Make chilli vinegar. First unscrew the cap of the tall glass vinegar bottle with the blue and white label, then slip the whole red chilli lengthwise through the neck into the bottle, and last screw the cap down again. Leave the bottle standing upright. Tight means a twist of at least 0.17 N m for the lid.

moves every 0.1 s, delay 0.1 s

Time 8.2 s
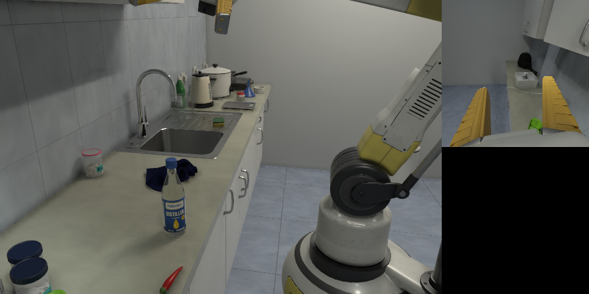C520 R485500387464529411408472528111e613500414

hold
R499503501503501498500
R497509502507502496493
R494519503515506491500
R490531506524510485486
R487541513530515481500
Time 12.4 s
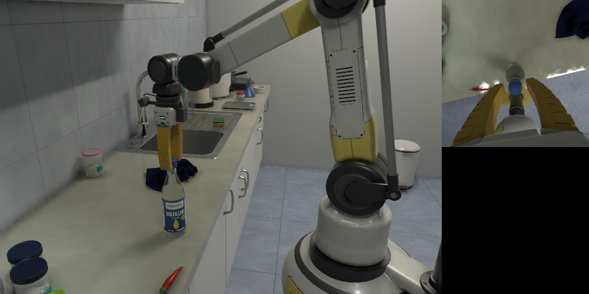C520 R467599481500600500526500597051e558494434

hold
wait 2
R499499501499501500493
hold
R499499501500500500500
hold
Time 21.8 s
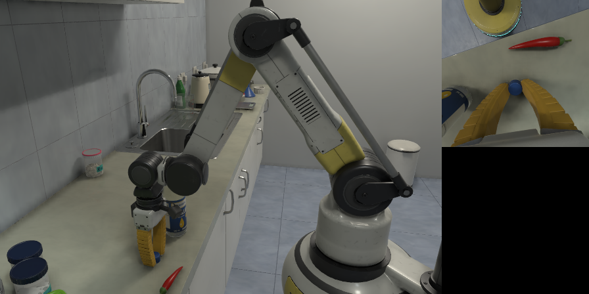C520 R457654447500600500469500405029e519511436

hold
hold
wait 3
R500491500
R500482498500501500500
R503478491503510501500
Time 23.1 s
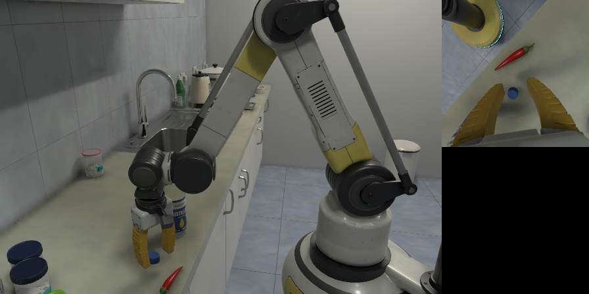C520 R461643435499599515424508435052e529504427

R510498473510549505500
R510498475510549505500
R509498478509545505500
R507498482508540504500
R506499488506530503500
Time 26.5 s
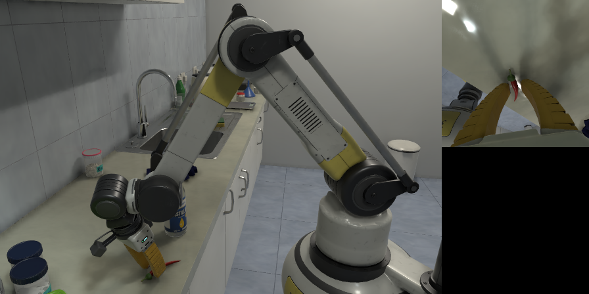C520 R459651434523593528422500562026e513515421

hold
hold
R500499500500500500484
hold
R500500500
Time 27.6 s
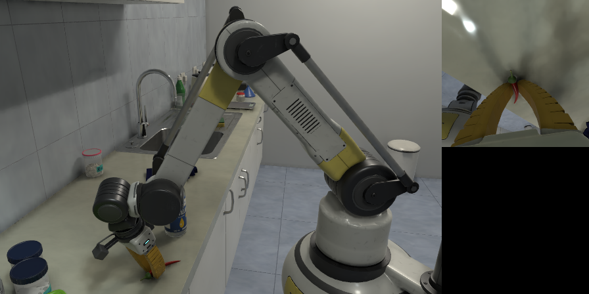C520 R460653435523593528422500562011e512516421

R501481501499500501500
R503468505496501506500
R504458511492501512500
R507450519486502520500
R509448524482503525500
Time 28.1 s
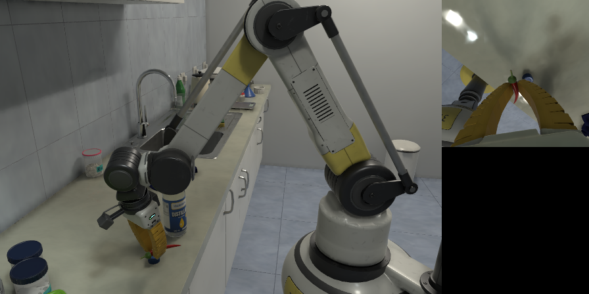C520 R460640437515596522423497563011e525506424

R510446527480503528500
R509446526480503528500
R508447526480503528500
R508446527480503528500
R508445528480503527500
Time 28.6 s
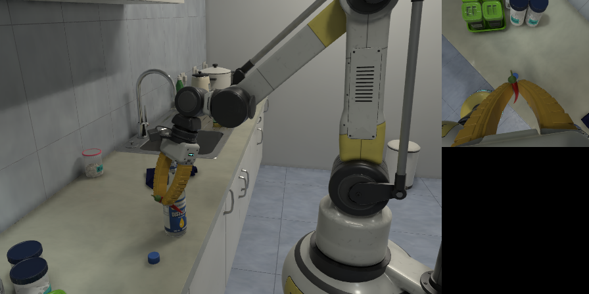C520 R465611450469594486430487570011e568492428

R507448528481502526500
R505448531480502526500
R505449534480502524500
R501455540482502522500
R498465542486502518500
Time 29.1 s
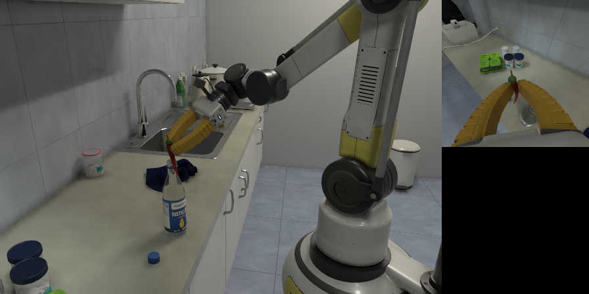C520 R469580468428555458442485580011e577491423

R495481535492502510500
R494496523498502503500
R496502511
hold
R500500501
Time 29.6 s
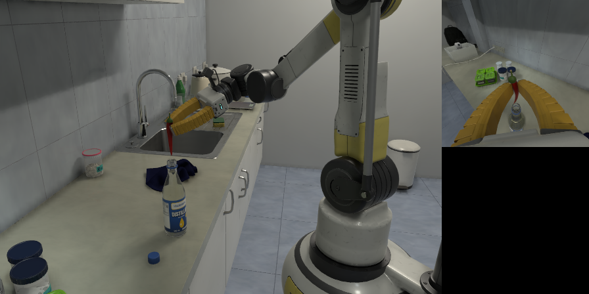C520 R467574481421542455446486583011e570492433

hold
hold
hold
hold
R499506501501500499500
R498513502502500498500
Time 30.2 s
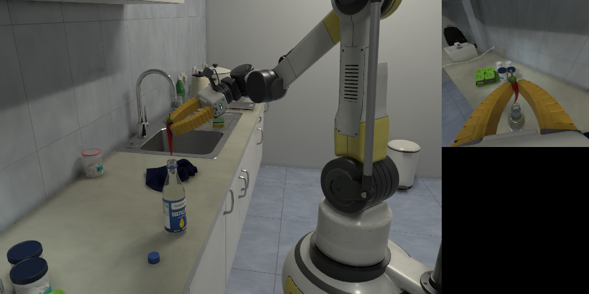C520 R467574481421542455446486583011e569492433

R499516502
R500518500
R501518498
R502519497
R502519497
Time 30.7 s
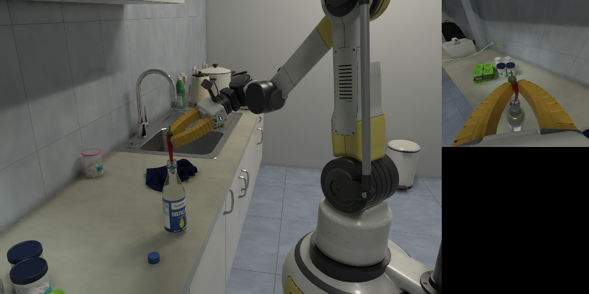C520 R467583481421543456446485583011e566493438

R501518498
R500516499
R501513499501500499529
R501508499
hold
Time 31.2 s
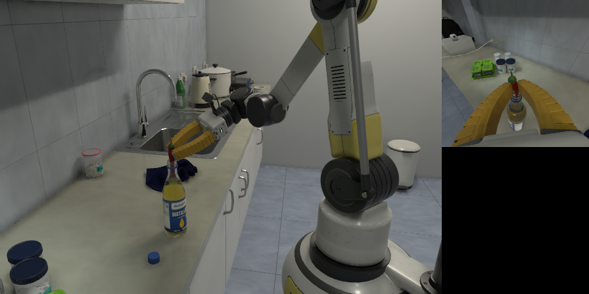C520 R467592480421544457446485583011e562494444

hold
hold
hold
hold
hold
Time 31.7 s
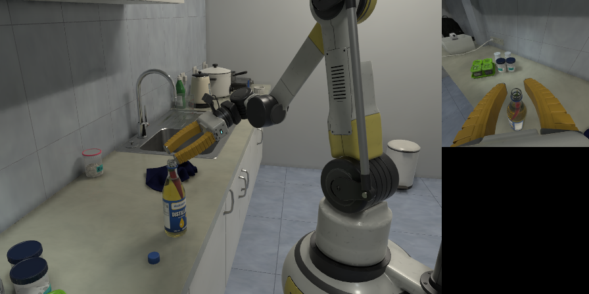C520 R467592480422544457446485583041e562494444

hold
R506496504500499500503
R512492505501498500506
R515490496509491501500
R512490483517482503507
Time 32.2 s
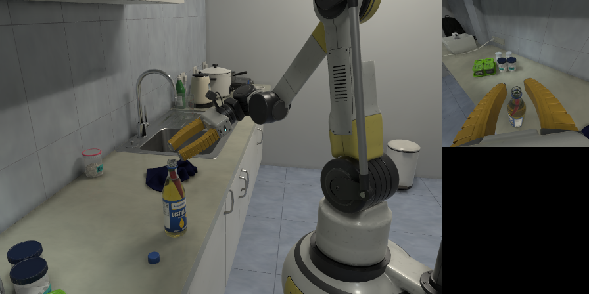C520 R471590481423545455443483581042e564494443

R507492471522474504500
R502494464524469506500
R499498463523467507500
R498503467522467508500
R496510472522467510500
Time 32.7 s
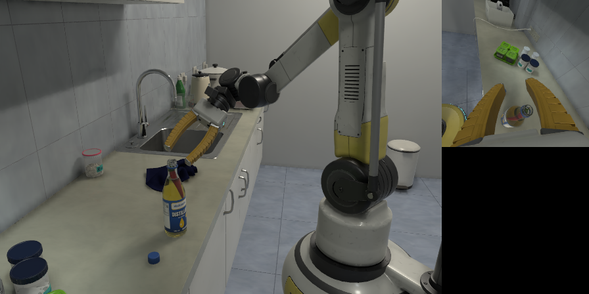C520 R473587465445560442417451528048e568492433

R494516476523468511503
R493523481524468511500
R492527485524469511500
R491531487524469510500
R490533489524468509500
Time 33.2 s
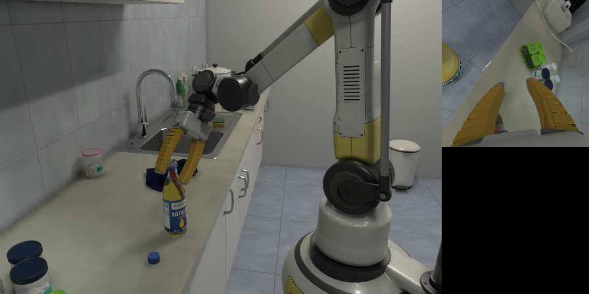C520 R469598453466577446434439456052e565492433

R489536491524466508500
R489538493524466506500
R489539494523466505500
R489539494522466503503
R488540496521465501500
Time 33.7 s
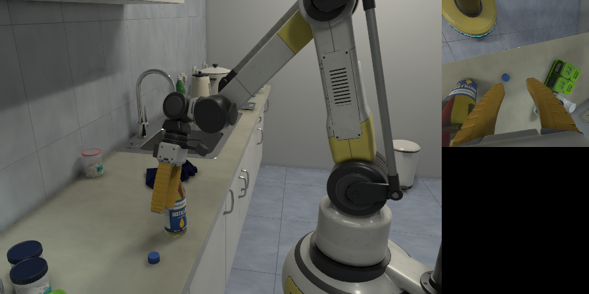C520 R464619449484593467487465407052e553495436

R488541497520465500500
R488541498519466498500
R489537498517470496500
R492527499512478496500
R495517499508486497500
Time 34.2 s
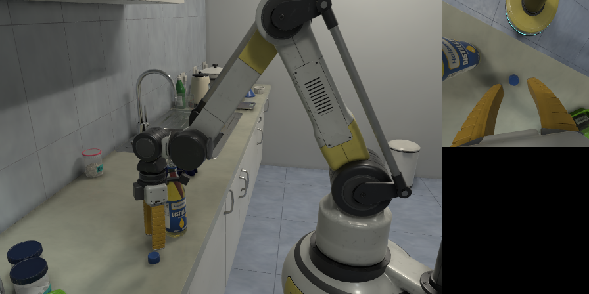C520 R457640447498600495545497411055e532503435

R498507500504493499500
hold
R500500500
hold
hold
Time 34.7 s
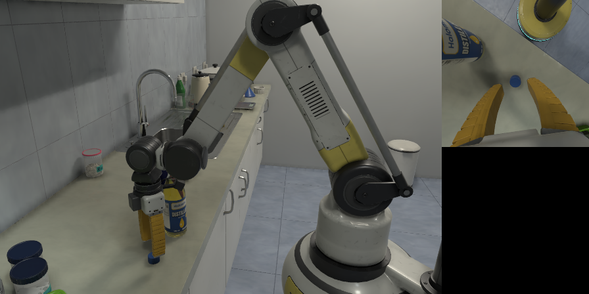C520 R457643447500600500553500415055e527505434

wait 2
R500505500500500500496
R500510500500500500492
R500515500
R500517500500500500491
R500515500
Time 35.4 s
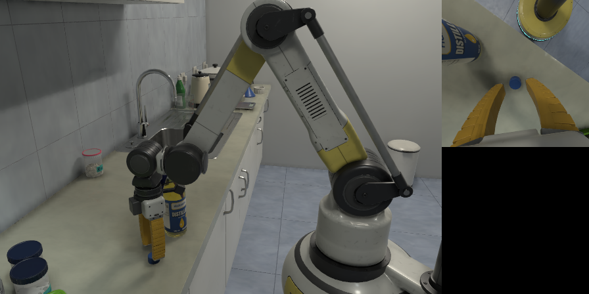C520 R457647447500600500553500415048e524507435

R500511500
R501506500
hold
hold
R500500500500500500474
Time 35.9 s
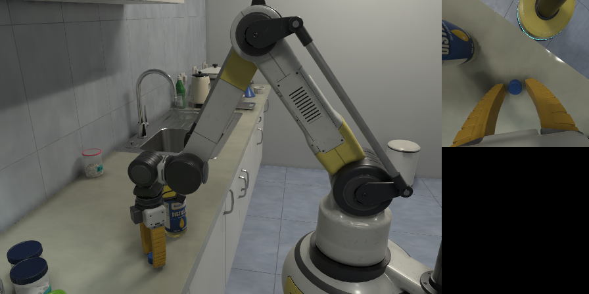C520 R457652447500600500553500415046e520510435

hold
hold
hold
hold
hold
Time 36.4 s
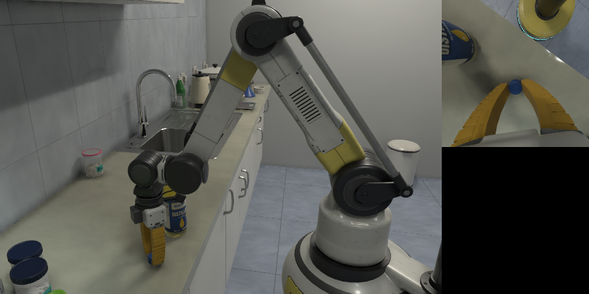C520 R457652447500600500553500415027e520510435

hold
hold
R500492500500500500490
R501481501500498500500
R504466504501488502500
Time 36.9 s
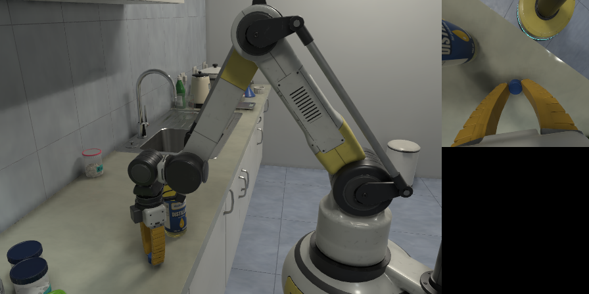C520 R457651447500600500553500415027e521509435

R507454509503478504500
R511447513505469506500
R513444516507462507504
R514443517509460507500
R514444517511460506500
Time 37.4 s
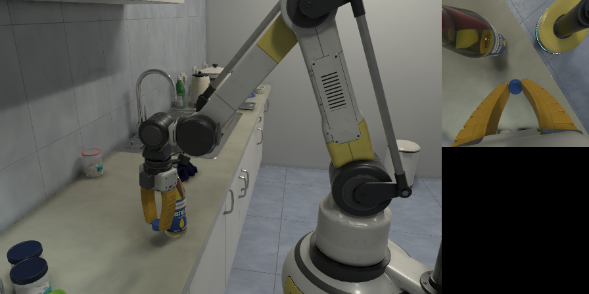C520 R461626453492600504585509448027e546496432

R514445519512458505500
R514447522513456504500
R513451526514454502500
R512459529514456500500
R509472531513459497500
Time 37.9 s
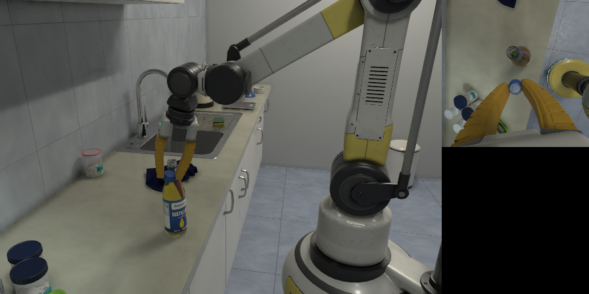C520 R468597463477597512594519527027e578491424

R507485531511464496500
R504496526507473496500
R502501517504484497500
R501502509502492498500
hold
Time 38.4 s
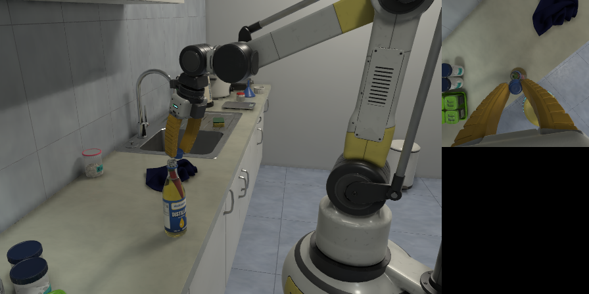C520 R472589477475596512564507576027e581492422

R500500500
hold
hold
hold
hold
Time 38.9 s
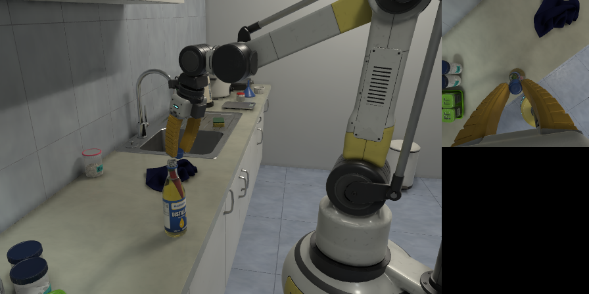C520 R472590478475596512563506578027e580492422

hold
hold
R494504503500500499500
R489508505500500498500
R490510505499500497500
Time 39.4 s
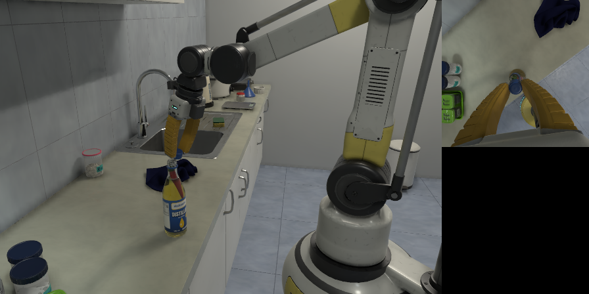C520 R470591479476596512563506578027e579491423

R496509502498500497500
R498506502498500498500
R495502502499500498500
R496501502498500495500
R498500501496500492500
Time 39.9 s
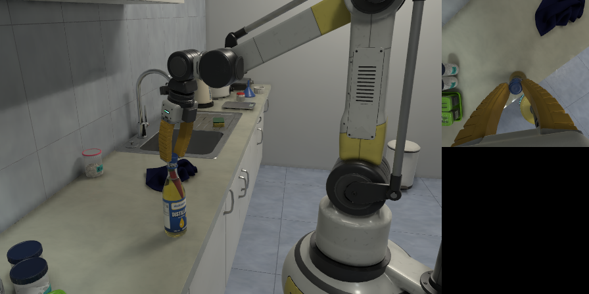C520 R467594480481598510563504578027e571492427

R498501501495500491500
R498502501495500490500
R499503500495500491500
R499504500496500493500
R501505500498500496500
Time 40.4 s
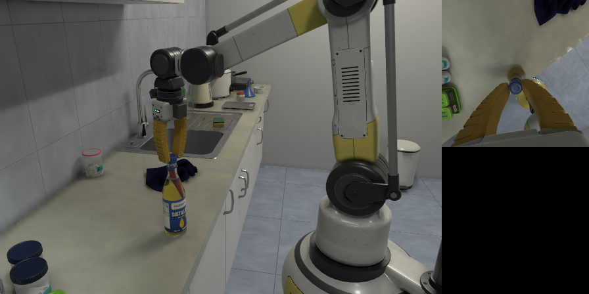C520 R467595481497600502563501577027e561493432

R501506500
R502506499
R502505499
R501504499
R501504499500500500490
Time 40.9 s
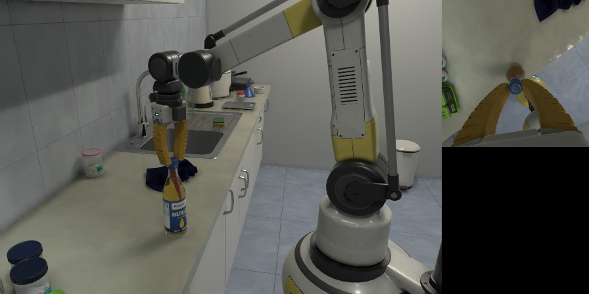C520 R467597480500600500563500577027e558493434

hold
hold
hold
hold
hold
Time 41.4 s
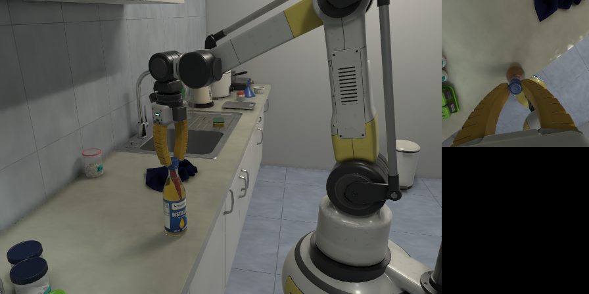C520 R467597480500600500563500577027e559493433

hold
hold
hold
hold
hold
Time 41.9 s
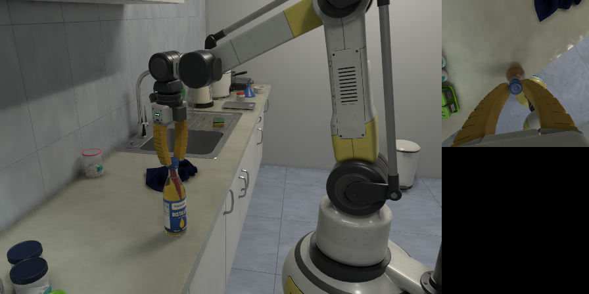C520 R467597480500600500563500577027e559493433

hold
hold
hold
hold
hold
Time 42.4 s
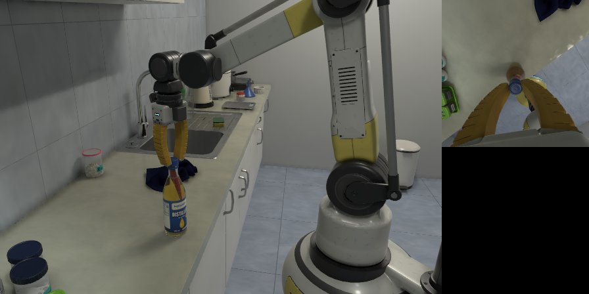C520 R467597480500600500563500577027e559493433

hold
hold
hold
hold
hold
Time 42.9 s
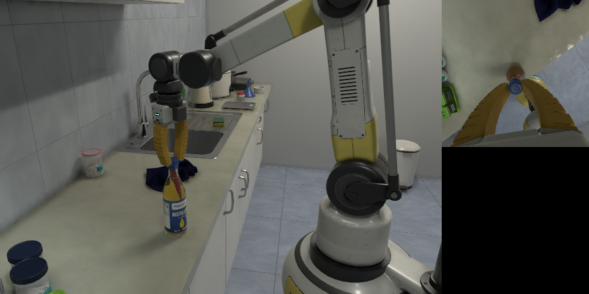C520 R467597480500600500563500577027e559493433

hold
hold
hold
hold
hold
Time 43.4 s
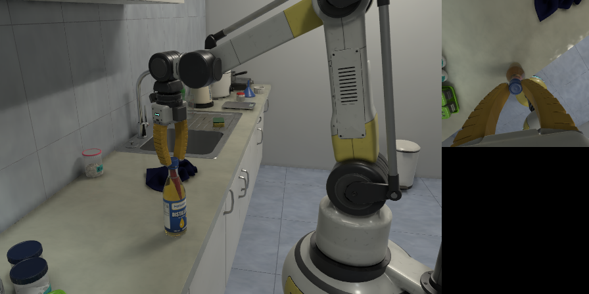C520 R467597480500600500563500577027e559493433

hold
hold
hold
hold
hold
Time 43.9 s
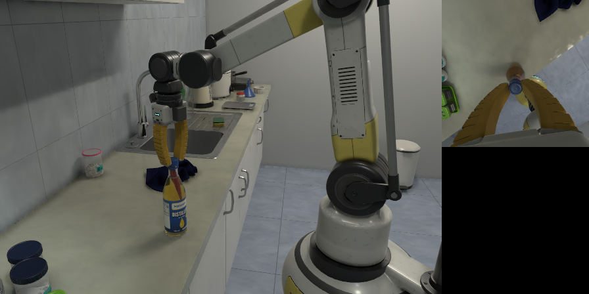C520 R467597480500600500563500577027e559493433

hold
hold
hold
hold
hold
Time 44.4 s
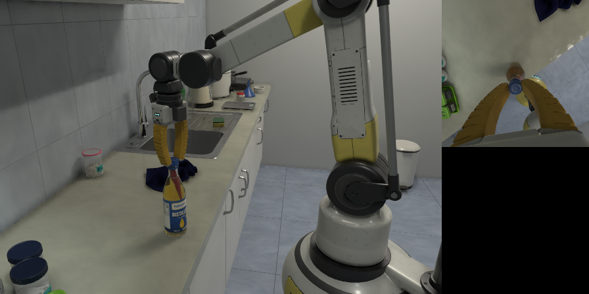C520 R467597480500600500563500577027e559493433

hold
hold
hold
hold
hold
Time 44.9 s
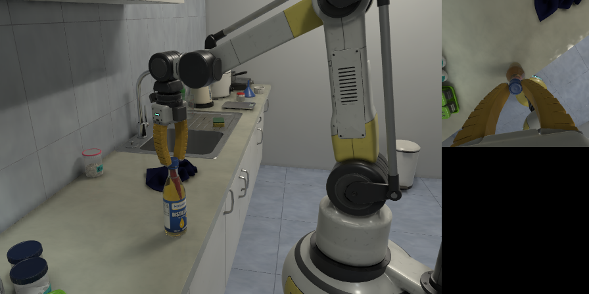C520 R467597480500600500563500577027e559493434

hold
hold
hold
hold
hold
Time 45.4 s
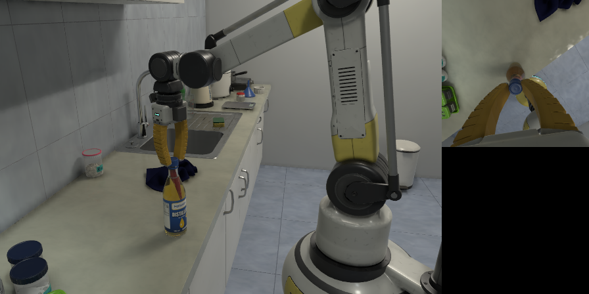C520 R467597480500600500563500577027e559493434

hold
hold
hold
hold
hold
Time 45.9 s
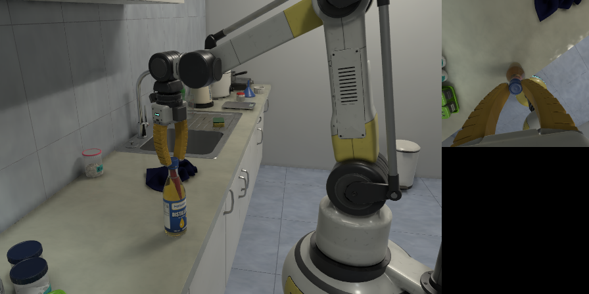C520 R467597480500600500563500577027e559493434

hold
hold
hold
hold
hold
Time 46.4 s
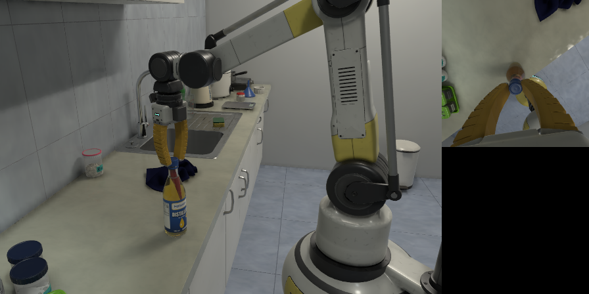C520 R467597480500600500563500577027e559493434

hold
hold
hold
hold
hold
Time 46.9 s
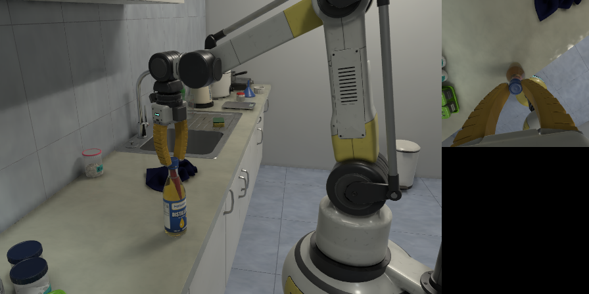C520 R467597480500600500563500577027e559493434

hold
hold
hold
hold
hold
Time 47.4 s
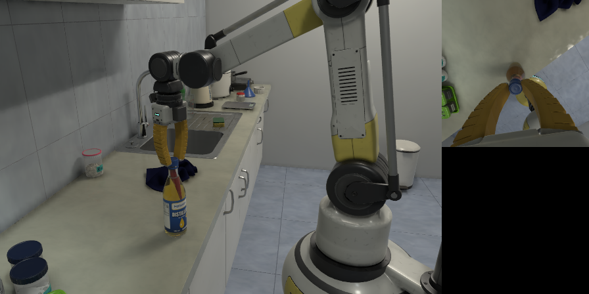C520 R467597480500600500563500577027e559493434

hold
hold
hold
hold
hold
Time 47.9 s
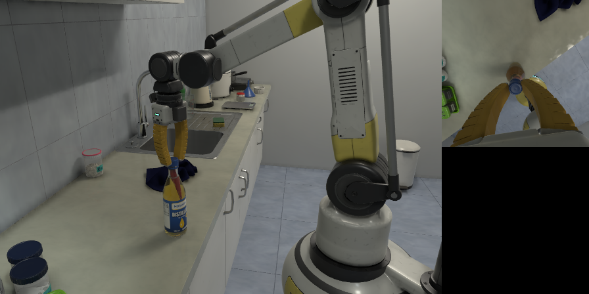C520 R467597480500600500563500577027e559493434

hold
hold
hold
hold
hold
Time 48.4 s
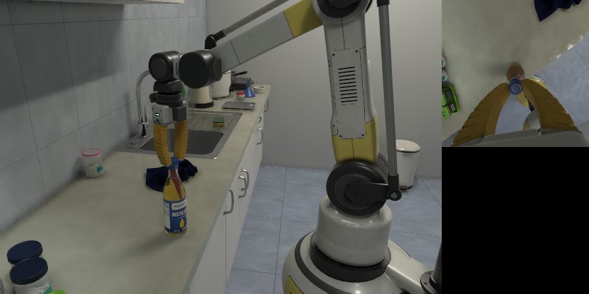C520 R467597480500600500563500577027e559493434

hold
hold
hold
hold
hold
